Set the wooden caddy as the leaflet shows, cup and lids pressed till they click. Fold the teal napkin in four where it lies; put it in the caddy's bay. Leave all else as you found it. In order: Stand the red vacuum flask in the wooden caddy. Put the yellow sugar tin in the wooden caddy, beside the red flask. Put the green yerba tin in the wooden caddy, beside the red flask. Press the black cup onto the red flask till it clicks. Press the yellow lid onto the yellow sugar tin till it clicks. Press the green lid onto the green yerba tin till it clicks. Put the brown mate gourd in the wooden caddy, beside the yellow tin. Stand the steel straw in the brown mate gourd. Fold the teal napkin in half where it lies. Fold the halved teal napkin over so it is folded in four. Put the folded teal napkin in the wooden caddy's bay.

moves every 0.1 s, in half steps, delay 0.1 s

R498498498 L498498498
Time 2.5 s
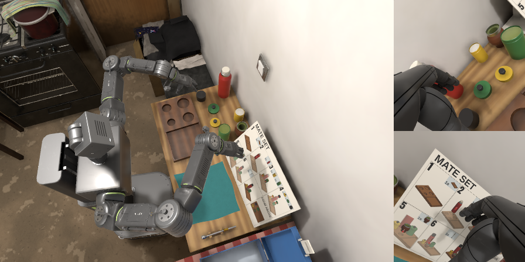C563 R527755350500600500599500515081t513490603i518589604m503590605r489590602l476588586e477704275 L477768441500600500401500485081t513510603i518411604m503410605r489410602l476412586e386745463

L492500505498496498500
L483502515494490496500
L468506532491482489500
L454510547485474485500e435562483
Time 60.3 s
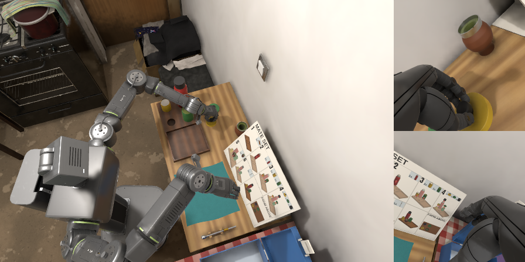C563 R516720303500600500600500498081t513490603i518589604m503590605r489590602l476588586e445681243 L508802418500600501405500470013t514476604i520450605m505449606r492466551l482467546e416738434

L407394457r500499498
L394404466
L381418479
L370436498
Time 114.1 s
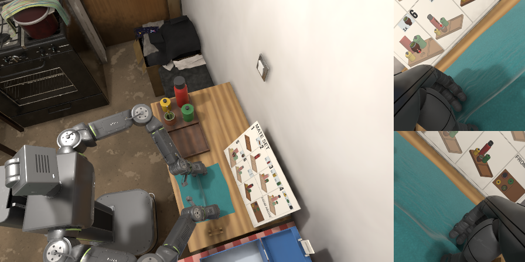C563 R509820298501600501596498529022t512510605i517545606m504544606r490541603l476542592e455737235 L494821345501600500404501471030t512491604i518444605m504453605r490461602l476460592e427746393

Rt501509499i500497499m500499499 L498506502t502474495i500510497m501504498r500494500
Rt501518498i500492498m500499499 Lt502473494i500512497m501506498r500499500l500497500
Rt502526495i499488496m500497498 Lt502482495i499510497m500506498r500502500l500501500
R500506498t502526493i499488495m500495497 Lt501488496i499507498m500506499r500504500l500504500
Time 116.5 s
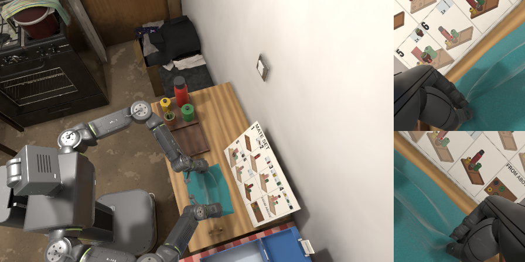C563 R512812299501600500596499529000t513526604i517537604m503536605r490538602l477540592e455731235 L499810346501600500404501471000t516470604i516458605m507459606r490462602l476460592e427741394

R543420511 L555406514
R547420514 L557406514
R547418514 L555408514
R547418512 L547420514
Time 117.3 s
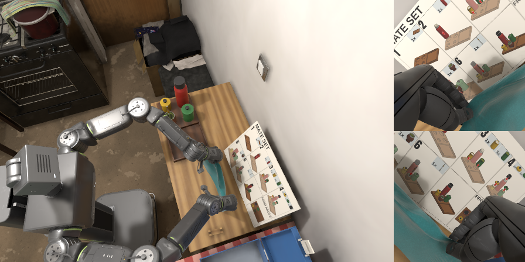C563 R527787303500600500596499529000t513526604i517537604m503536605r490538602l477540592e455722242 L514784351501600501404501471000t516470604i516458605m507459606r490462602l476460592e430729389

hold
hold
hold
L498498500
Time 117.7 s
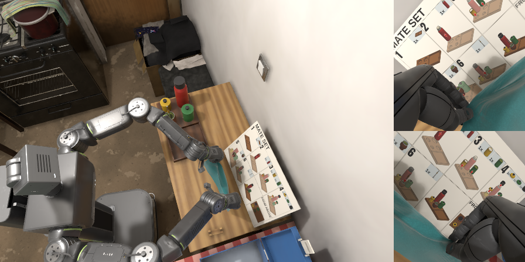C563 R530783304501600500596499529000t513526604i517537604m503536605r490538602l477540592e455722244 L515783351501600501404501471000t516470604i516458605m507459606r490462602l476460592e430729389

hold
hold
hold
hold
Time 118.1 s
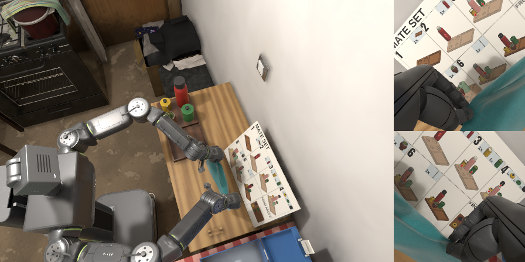C563 R530783304501600500596499529000t513526604i517537604m503536605r490538602l477540592e455722244 L515783351501600501404501471000t516470604i516458605m507459606r490462602l476460592e430729389

hold
hold
hold
hold
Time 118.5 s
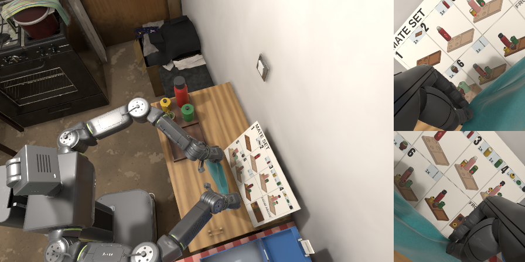C563 R530783304501600500596499529000t513526604i517537604m503536605r490538602l477540592e455722244 L515783351501600501404501471000t516470604i516458605m507459606r490462602l476460592e430729389

hold
hold
hold
hold
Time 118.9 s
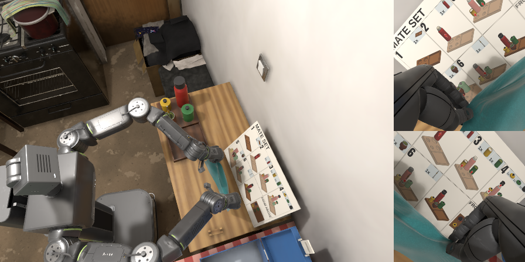C563 R530783304501600500596499529000t513526604i517537604m503536605r490538602l477540592e455722244 L515783351501600501404501471000t516470604i516458605m507459606r490462602l476460592e430729389

hold
R478512494 L480512494e500500502
R463526489 L463526489e495500510
R445540484e494492469 L447540486e492508521
R437546481 L437546485
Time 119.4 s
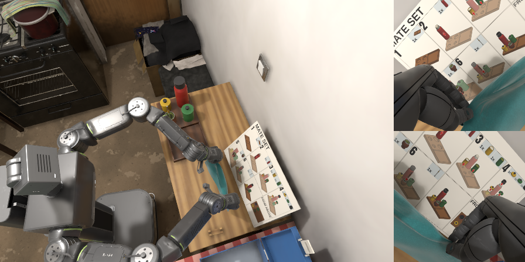C563 R528785303501600500596499529000t513526604i517537604m503536605r490538602l477540592e455722242 L513785350501600501404501471000t516470604i516458605m507459606r490462602l476460592e430729390

R433550483 L433548483
R433552483 L433550483
R433552483 L435550481
R433552483 L435552483500500502500
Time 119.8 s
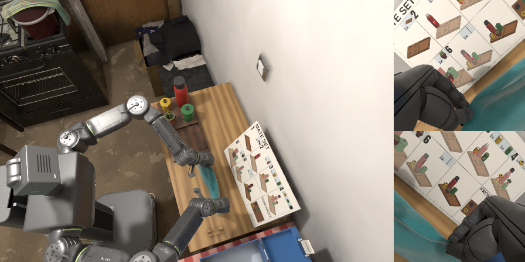C563 R518792301501600500596499529000t513526604i517537604m503536605r490538602l477540592e453720236 L503793348501600501404502471000t516470604i516458605m507459606r490462602l476460592e428731394

R433552481 L435550483e495518510
R435552483 L435550483
R437550483 L435550483
R437550483 L437550483
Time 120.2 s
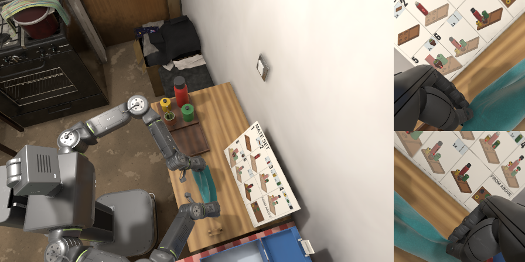C563 R508801298501600500596499529000t513526604i517537604m503536605r490538602l477540592e453722231 L493801345501600501404501471000t516470604i516458605m507459606r490462602l476460592e426735396

R439550483 L439550483
R439550483 L441550483
R439552483 L441550482
R441550483 L441548483
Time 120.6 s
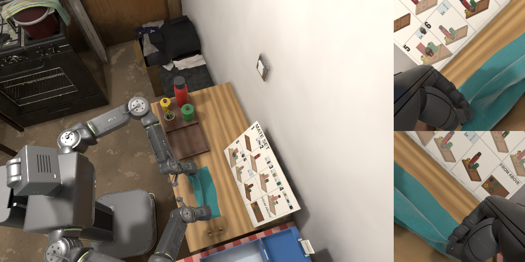C563 R498809295501600500596499529000t513526604i517537604m503536605r490538602l477540592e452727226 L483809342501600501404501471000t516470604i516458605m507459606r490462602l476460592e425739397

R447546486 L447544484e500526494
R455538489t502521493m501496497e494542479 L455538487e500522494
R467524491t502513496i500498499m500503499r499507501l497506501e493536481 L467524491t499489496i501502499m497502498r499493501l498494501e502508494
R476512494t500499500i501515503m500518502r499516501l497517501 L476512494t497505500i501487501m497490500r498482502l498482502e504496494
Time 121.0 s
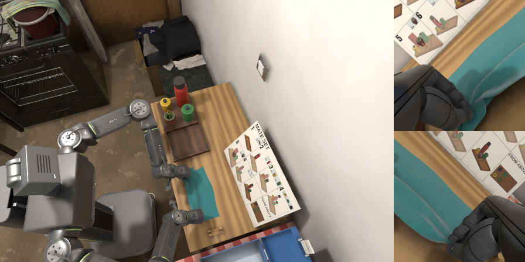C563 R490817292501600500596499529000t513526604i517537604m503536605r490538602l477540592e451732223 L475817339501600501404501471000t516470604i516458605m507459606r490462602l476460592e425744397

R484502497t500488501i501522502m500523501r499522500l500526500 L484502497t497516501i501482501m499477500r500477500l500477500e507486492
R488498497t500484501i501523501m501519500r500520500 L488498497t497519501i500478500m499481499r501484499e506482494
R488498497t500488501i500516499m501514499r501512499 L488498497t499513501i500486500m499485499r502490499e504488496
R490498497r501506499l501504499 L490498497t500505500i500494500m499494499r501494499l502494499e502494498
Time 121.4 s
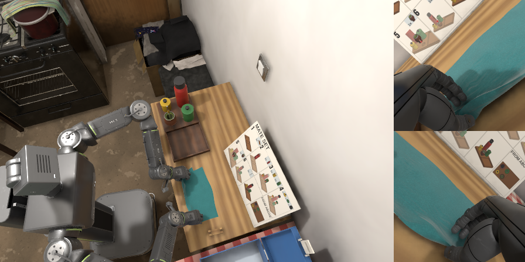C563 R487819291501600500596499529027t513518604i518557606m503558606r489560603l476564593e450735221 L472818338501600501404501471029t513482604i517441605m504441606r489440603l475438593e426743396

R488498497 L490498497m500497500e502498496
R488498497 L490498497
R488498497 L488498497l500499500
R490498497 L488496497
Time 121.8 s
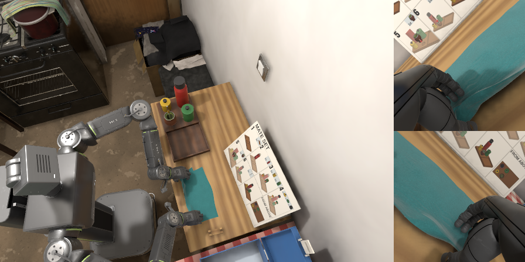C563 R485818291501600500596499529040t513513605i517565605m503565605r490566602l477567592e450735220 L470818338501600501404501471040t513487604i517435605m503435605r490434602l477432592e426742396

R490498497 L488496497
R490496497 L488498499
R488496497 L488498499e502494498
R488496497 L488498499e504486496
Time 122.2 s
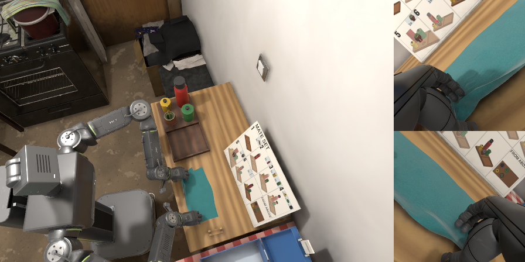C563 R484818290501600500596499529041t513513605i517565605m503565605r490566602l477567592e450735219 L469818337501600501404501471040t513487604i517435605m503435605r490434602l477432592e426742396

R488498497 L490498497e507484492
R488498497 L490496495e507484492
R488498499 L490498497e507486490
R490498499 L488498497e504490494
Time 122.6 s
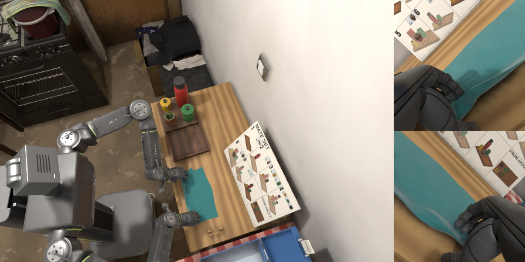C563 R482818290501600500596499529041t513513605i517565605m503565605r490566602l477567592e449735218 L467818337501600501404501471040t513487604i517435605m503435605r490434602l477432592e427740395

R492498499 Le502496496
hold
hold
hold
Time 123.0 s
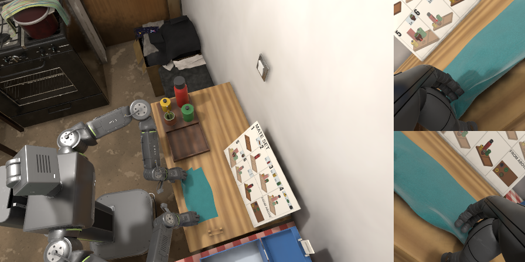C563 R481818290501600500596499529041t513513605i517565605m503565605r490566602l477567592e449735218 L466818336501600501404501471040t513487604i517435605m503435605r490434602l477432592e427738395

hold
R498500500 L502498500t500495500i500505500m500505500r500505500l500505500
R498502500 L504496502
R498504500 L506496502t500495500i500505500m500505500l500505500
R498504500 L506496502t500496500i500506500m500505500r500504500l500505500
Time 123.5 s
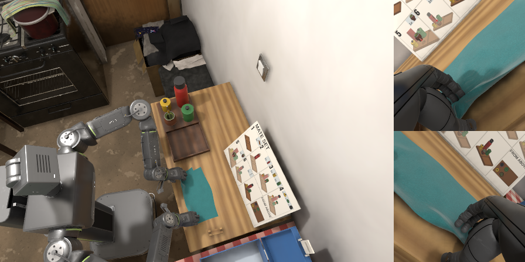C563 R481818290501600500596499529041t513513605i517565605m503565605r490566602l477567592e449735218 L467817337501600501404501471032t513483604i517439605m503439605r490438602l477436592e427738395

R498506500 L506498502t500496500i500506500m500505500r500504500l500505500
R498506500 L506498502t500496500i500506500m500505500r500504500l500505500
R498506500 L506498502t500496500i500506500m500505500r500504500l500505500
R498506500 L506498502t500496500i500506500m500505500r500504500l500505500
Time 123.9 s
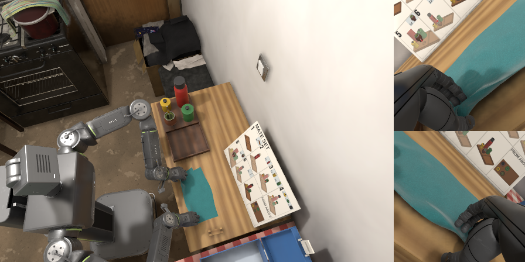C563 R481819290501600500596499529041t513513605i517565605m503565605r490566602l477567592e449736218 L468817337500600501404501471020t513479605i517446606m503445605r490443602l477443592e427738395

R498506500 L506500502t500496500i500506500m500505500r500504500l500505500
R498506500 L508500503t500495500i500506500m500505500r500504500l500505500
L508502503t500495500i500506500m500506500r500504500l500505500
R498502502 L508504503t500495500i500507499m500506500r500504500l500506500
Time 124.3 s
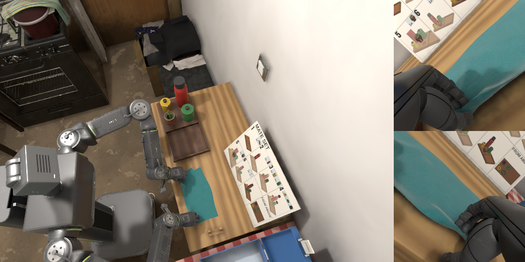C563 R481820290501600500596499529040t513513605i517565605m503565605r490566602l477567592e449737218 L469817337500600501404501471009t513473605i517453606m503451606r490448602l476449592e427738395

L506506502t500495500i500507499m500506500r500504500l501506500
L506508502t500495500i500506499m500506500r500504500l501506500
R498502500m500501501 L504508502t500494499m500507499r500504500l500506500
Rt500501500 Li500502499m500504498r500505500
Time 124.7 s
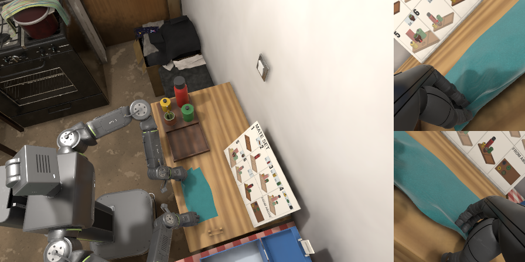C563 R481820290501600500596499529040t512513605i517565605m503565605r490566602l477567592e449737218 L471818338501600501404501471001t513471605i518459605m503457607r490453602l477456592e427739395

Lt500488496i499506498m500504497r500508500
Lt501480492i499511496m501506496
L494502500t502474489i498514494m501508496
L488502497m501508496
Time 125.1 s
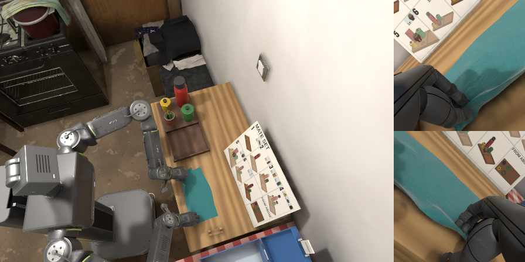C563 R481820290501600500596499529040t512513605i517565605m503565605r490566602l477567592e449737218 L471819338501600501404501471000t514470605i520459605m503458606r490460603l476460592e427739395

Rt501501499 L482500495
Rm501501501 L476500494i496514494m501508496
L472500494t502474489
Rt500499500m501502501 L471500492
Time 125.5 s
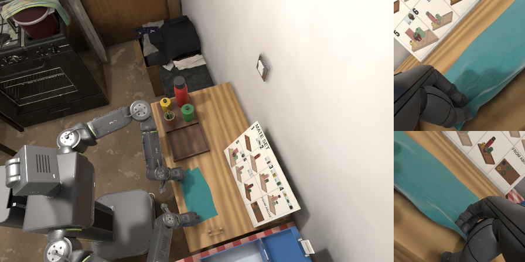C563 R481820290501600500596499529039t513514604i517565605m503565605r490566602l477567592e449737218 L468819337501600501404501471000t514470605i520459605m503458606r490460603l476460592e427740395

L471500492
Rm500502501 L473500492e502498498
L478500494
L482500495
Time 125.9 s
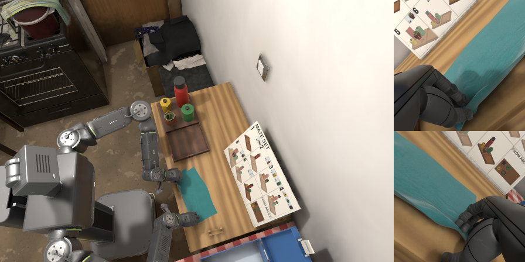C563 R481820290501600500596499529040t513513604i517565605m504565605r490566602l477567592e449737218 L464819336501600501404501471000t514470605i520459605m503458606r490460602l476460592e427740395

hold
hold
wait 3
Rm500503500
hold
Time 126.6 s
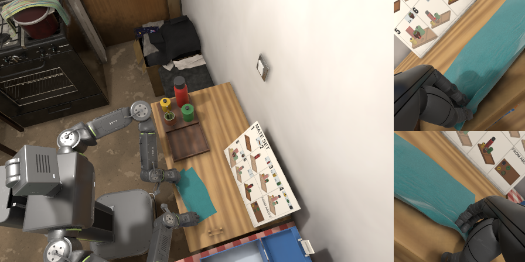C563 R481821290501600500596499529040t513513604i517565605m504566605r490566602l477567592e449737218 L462819335501600501404501471000t514470605i520459605m503458606r490460602l476460592e427740394

Rm500503501 Lr500501500
R498498500 L496498500t501484493i497506497m500500498r499495501l498494501
R498496500 L492498499t499502498i498490501m500487500r499486501l497484502e504488494
R498494500 L490498499t499516499i500477501m500481500r500478501l500477500e507480492
R498492500 L490498497t499520500i499477499m501483499r500479500e509480487
R498490500m499500500 L490496497i498485499m501487500r501488498e507484490
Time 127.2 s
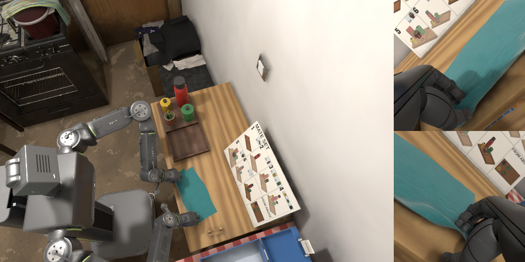C563 R481820290501600500596499529041t513513604i517565605m504567606r490566602l477567592e449737218 L462819335501600501404501471012t513473604i519449606m503447606r489447604l474445594e428739394

R498490500m500498499 L490494497t500506500r501494498l502494499
R498490500 L490494499i499499500m500497500
R498490500 L490496499r500499500
R498490500 L490496497
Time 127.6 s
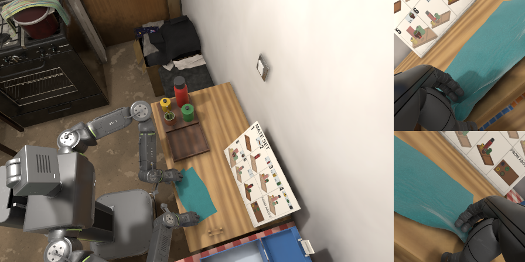C563 R481819290501600500596499529041t513513604i517565605m503566605r490566602l477567592e449736218 L460818335501600501404501471040t513487604i517434605m504434606r490434602l477433592e428737393

R500492500 L490496497
L488496497e502494498
L488496497e505488492
L490496497e507482490
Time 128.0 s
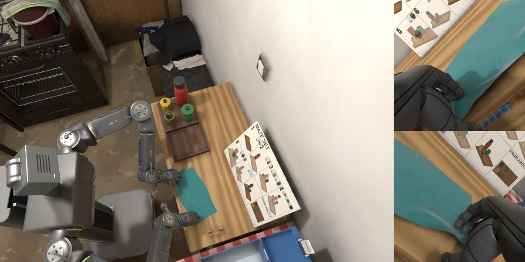C563 R481818290501600500596499529041t513513604i517565605m504566605r490566602l477567592e449735218 L459818334501600501404501471040t513487604i517434605m504434605r490434602l477433592e428737393

R498494500 L490492497e505478488
R496478500 L494476498500502500500e502470494
R492458497 L498458498500506500500t500502500i500498500m500498500r500498500l500497500e496462506
R469448488 L508448497500516500500e491454511
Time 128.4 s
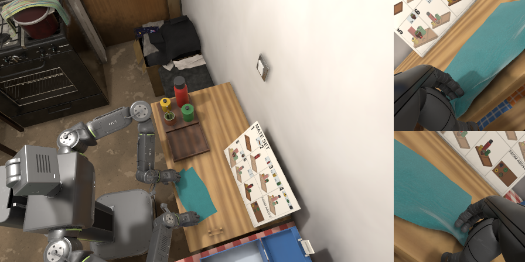C563 R481817290501600500596499529041t513513604i517565605m504566605r490566602l477567592e449735218 L458817334501600501404501472040t513487604i517434605m504434605r490434602l477433592e429733391

R442452478 L516448495500528500500t500502500i500497500m500498500r500497500
R413470479 L525452492500538500500t500504500i500496500m500497500r500496500l500497500
R403492487 L529458490500544500500t500502500i500498500r500498500l500498500
R412508497 L533464490500546500500t500504500i500496500m500496500r500496500l500498500
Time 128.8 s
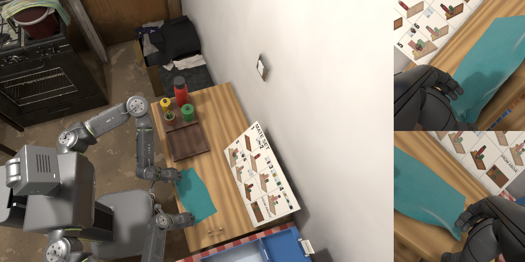C563 R474809287501600500596499529041t513513604i517565605m504566605r490566602l477567592e446731212 L460809333500600501401501484046t512490604i517431605m504432605r489431602l477429592e427726393

R432512503 L533466488498546500500t500502500i500498500m500498500r500498500l500498500
R458510505 L535468489498546500500t500505500i500496500m500495500r500496500l501498500
L537472485498546500500t500502500i500498500m500498500r500498500l500498500
L539474483500546500500t500505500i500495500m500495500r500495500l500496498
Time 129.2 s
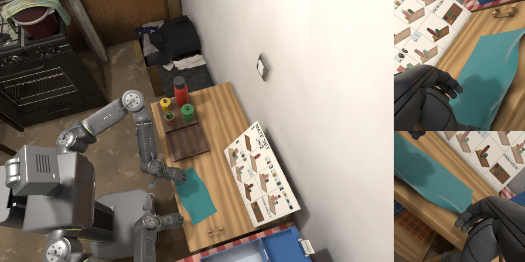C563 R462811286501600500596499529041t513513604i517565605m504566605r490566602l477567592e446734211 L466803331500600500400500509053t512494604i517427605m503428605r489427602l477425592e425721396

L540478481500546500500t500502500i500498500m500498500r500498500l500498499e496488502
L542482479500546500500t500506500i500495500m500495500r500495500l500494498
L544488477498548500500t500503500i500498500m500498500r500498500l499496499e505498492
L544494477498548498500t500506500i500495500m500495500r500495500l499493497e511502483
